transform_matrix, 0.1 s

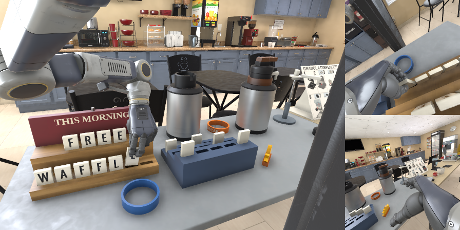R 299 -304 1049, 52 62 -58, 85 -45 28, 96, tips 15 -12 123, 21 106 124, 4 106 125, -13 107 122, -28 104 102. L 348 295 840, 4 19 -98, 83 54 14, 8, tips 16 -34 124, 24 -56 126, 6 -58 125, -10 -43 56, -22 -41 51. Base. Camera -141 107 1173, 91 14 -39, 16 -99 2
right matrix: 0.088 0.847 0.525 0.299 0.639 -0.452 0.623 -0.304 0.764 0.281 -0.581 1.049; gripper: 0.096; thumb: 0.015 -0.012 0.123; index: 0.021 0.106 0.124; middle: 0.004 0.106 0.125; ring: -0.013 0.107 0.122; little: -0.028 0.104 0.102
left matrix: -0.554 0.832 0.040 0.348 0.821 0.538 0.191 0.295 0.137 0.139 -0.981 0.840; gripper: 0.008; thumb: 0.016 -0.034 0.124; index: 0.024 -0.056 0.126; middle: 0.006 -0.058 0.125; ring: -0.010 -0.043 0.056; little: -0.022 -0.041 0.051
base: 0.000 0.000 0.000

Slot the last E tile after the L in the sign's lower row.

right matrix: 0.087 0.846 0.525 0.298 0.639 -0.452 0.622 -0.304 0.764 0.282 -0.580 1.049
left matrix: -0.554 0.832 0.041 0.348 0.822 0.537 0.190 0.295 0.136 0.139 -0.981 0.836; gripper: 0.000; thumb: 0.018 -0.044 0.121; index: 0.022 -0.049 0.123; middle: 0.005 -0.053 0.122; little: -0.021 -0.041 0.051
